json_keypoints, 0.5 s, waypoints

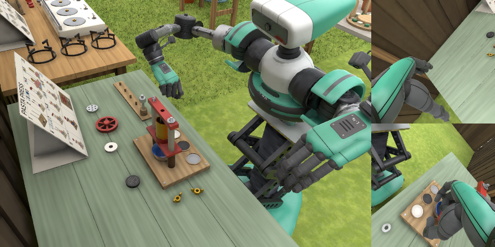R 415 -212 941, 1 0 -100, -24 97 0, 22, tips 17 21 106, 16 73 108, 6 44 74, -10 40 66, -21 39 60. L 459 398 1185, 0 0 -100, -95 30 0, 96, tips 15 12 123, 21 -106 124, 4 -106 125, -13 -107 122, -28 -104 102. Base. Camera 836 561 1592, -40 -63 -67, -86 51 3
{"right": {"points": [414.3, -211.6, 1060.7, 420.5, -232.1, 940.7, 410.2, -191.1, 940.6], "thumb": [16.7, 21.0, 106.4], "index": [16.5, 72.8, 107.9], "middle": [6.2, 43.6, 74.1], "ring": [-9.7, 40.2, 66.2], "little": [-21.3, 39.0, 59.6]}, "left": {"points": [458.9, 398.1, 1305.2, 403.6, 415.2, 1185.2, 514.2, 380.2, 1185.3], "thumb": [15.1, 12.0, 123.1], "index": [21.1, -105.7, 124.2], "middle": [4.0, -106.2, 125.3], "ring": [-12.5, -106.9, 121.5], "little": [-28.1, -104.4, 102.2]}, "base": [0.0, 0.0, 0.000]}

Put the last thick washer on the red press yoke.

{"right": {"points": [383.6, -271.9, 905.5, 388.9, -292.6, 785.5, 378.2, -251.7, 785.4], "thumb": [16.6, 21.4, 106.4], "index": [16.4, 72.7, 107.9], "middle": [6.2, 43.4, 73.7], "ring": [-9.8, 40.4, 65.4], "little": [-21.1, 39.2, 59.6]}, "left": {"points": [458.9, 398.1, 1305.2, 403.5, 415.3, 1185.2, 514.1, 380.3, 1185.2]}, "base": [-0.1, -0.1, 0.000]}
